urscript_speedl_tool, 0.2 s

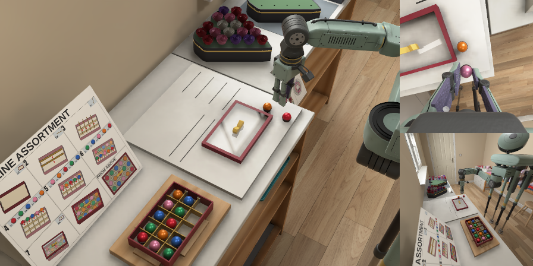R 263 1081 1117, 0 100 0, 74 0 67, 26. Base. Camera 1183, 0 75 66, 100 0 0

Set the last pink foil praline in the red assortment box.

speedl(in_tool([-0.047, -0.193, -0.015, 0.00, 0.00, 0.00]), a=5)
rq_move(204)
set_base([0.000, 0.000, 0.00])
